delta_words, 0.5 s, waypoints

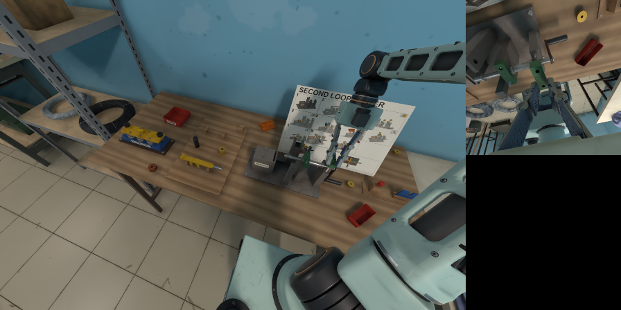R 342 466 331, -16 89 -44, 94 0 -34, 19. Base. Camera 641, 0 80 60, 100 0 0

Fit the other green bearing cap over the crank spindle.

R down 9 away 1 cw 1 close 19 B500500500
